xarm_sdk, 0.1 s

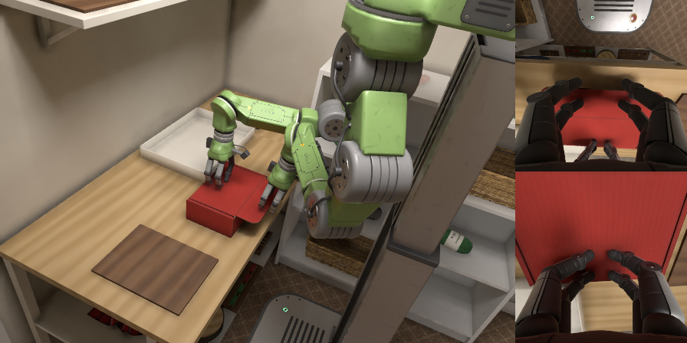R 454 -50 97, -1 7 -100, 1 100 7, 18, tips 19 -17 146, 18 18 146, -18 18 146, -18 -17 146. L 268 -50 93, 18 -3 -98, 1 100 -3, 55, tips 19 36 146, 18 -36 146, -18 -36 147, -18 36 147. Base. Camera 43 831 854, 25 -77 -59, -91 -39 13
right.set_servo_cartesian([454.3, -50.5, 96.8, 176.0, -0.4, 179.4])
right.set_gripper_position(124)
right.move_thumb(18.7, -16.6, 146.1)
right.move_index(18.4, 17.8, 146.2)
right.move_middle(-18.4, 17.8, 146.4)
right.move_ring(-18.4, -17.3, 146.2)
left.set_servo_cartesian([267.8, -50.4, 93.3, -178.2, 10.1, 179.7])
left.set_gripper_position(371)
left.move_thumb(18.6, 35.6, 146.2)
left.move_index(18.4, -35.5, 146.4)
left.move_middle(-18.4, -35.5, 146.6)
left.move_ring(-18.4, 35.7, 146.5)
base.move(0.0, 0.0, 0.0)

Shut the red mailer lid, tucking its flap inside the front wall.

right.set_servo_cartesian([454.2, -51.8, 95.0, 176.1, -0.2, 179.4])
right.set_gripper_position(164)
right.move_thumb(17.7, -22.6, 148.0)
right.move_index(18.4, 18.2, 146.3)
right.move_middle(-18.4, 18.2, 146.5)
right.move_ring(-18.4, -19.1, 146.8)
left.set_servo_cartesian([268.5, -50.3, 93.0, -178.1, 10.1, 179.7])
left.set_gripper_position(373)
left.move_thumb(18.6, 35.7, 146.2)
left.move_index(18.4, -35.8, 146.5)
left.move_middle(-18.4, -35.7, 146.6)
left.move_ring(-18.4, 35.8, 147.0)
base.move(-0.2, -0.1, 0.0)
